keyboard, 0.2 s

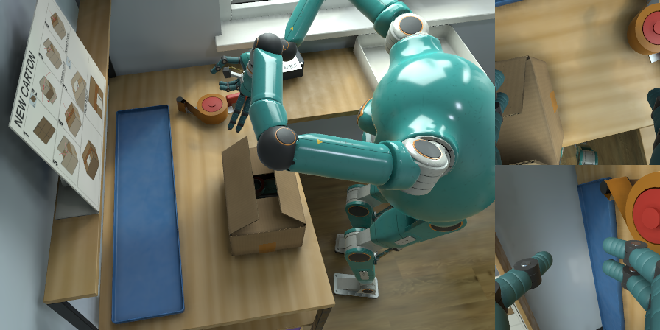R -111 967 1053, -92 36 -14, 37 92 -8, 46, tips 0 -32 145, 12 31 147, -12 31 146. L -42 899 855, -34 94 5, 13 -1 99, 126, tips 0 75 145, 12 -74 147, -12 -74 147. Base. Camera 1144, -2 81 58, 100 2 0

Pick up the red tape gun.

R> d4 f2 w4 k3 e7 l3
